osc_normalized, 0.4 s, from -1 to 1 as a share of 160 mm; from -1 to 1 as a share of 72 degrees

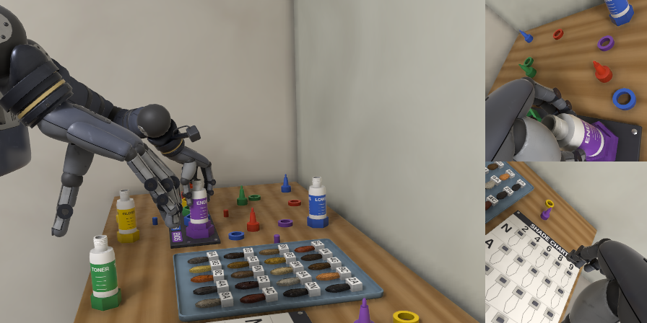R 406 -315 238, 0 0 -100, 96 30 0, 96, tips 15 -12 123, 21 106 124, 4 106 125, -13 107 122, -28 104 102. L 410 319 99, 0 0 -100, -61 -79 0, 34, tips 16 -19 124, 24 -67 125, 7 -67 125, -10 -43 56, -22 -42 51. Base. Camera 573 -849 395, -5 98 -18, 100 4 -5

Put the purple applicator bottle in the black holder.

[0.000, 0.000, 0.000, 0.000, 0.000, 0.000, -1.00, 0.000, 0.000, 0.000, 0.000, 0.000, 0.000, 0.000, 0.000, 0.000, 0.000, 0.000, 0.000, 0.000, 0.000, 0.000, 0.001, 0.001, -0.057, 0.000, 0.000, 0.000, 0.60, 0.000, 0.000, 0.000, 0.000, 0.000, 0.000, 0.000, 0.000, 0.000, 0.000, 0.000, 0.000, 0.000, 0.000, 0.000, 0.000, 0.000, 0.000]
